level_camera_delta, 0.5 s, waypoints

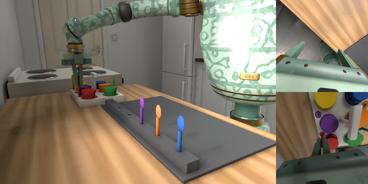R -250 147 797, 0 100 -1, 87 1 50, 7. L 444 47 237, 0 100 0, -85 0 53, 110. Base. Camera 234, 0 24 97, 100 2 0

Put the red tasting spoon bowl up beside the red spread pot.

R500506499500500500498 B500500500
